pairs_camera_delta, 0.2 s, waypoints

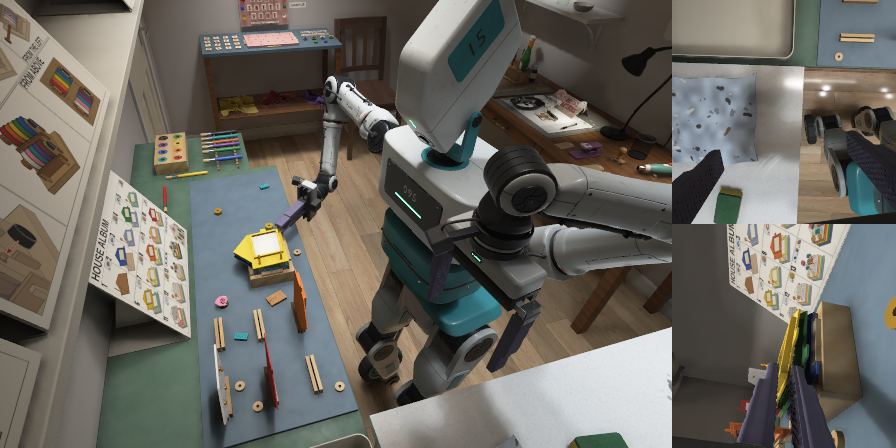R -167 8 1249, -52 58 -63, -5 71 70, 12. L 190 149 614, -3 76 65, -45 -59 67, 128. Base. Camera 912, 3 -76 -65

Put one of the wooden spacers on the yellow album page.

R: position x=+0 y=-5 z=+6 | base forward=+0 left=+0 turn_left=+0.0
